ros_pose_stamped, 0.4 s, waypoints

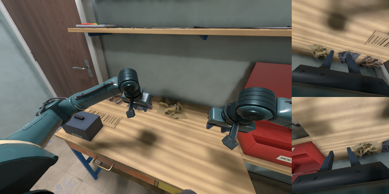R 464 -141 972, 43 0 -90, -1 100 0, 42. L 468 188 976, 43 1 -90, 0 100 0, 41. Base. Head 20 34. Camera 112 30 1308, 77 28 -56, 34 -94 0
right_pose: {position: {x: 0.4643, y: -0.1406, z: 0.9718}, orientation: {x: -0.004, y: 0.976, z: 0.000, w: 0.219}}
right_gripper: {position: 0.0419}
left_pose: {position: {x: 0.4684, y: 0.1880, z: 0.9757}, orientation: {x: -0.001, y: 0.976, z: 0.003, w: 0.219}}
left_gripper: {position: 0.0406}
base: {forward: 0.0000, left: 0.0000, turn_left: 0.000}
head: {pan: 0.351, tilt: 0.600}

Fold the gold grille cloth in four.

right_pose: {position: {x: 0.4642, y: -0.1402, z: 0.9719}, orientation: {x: -0.004, y: 0.976, z: -0.001, w: 0.219}}
left_pose: {position: {x: 0.4684, y: 0.1885, z: 0.9757}, orientation: {x: -0.001, y: 0.976, z: 0.002, w: 0.219}}
base: {forward: 0.0017, left: -0.0075, turn_left: 0.000}
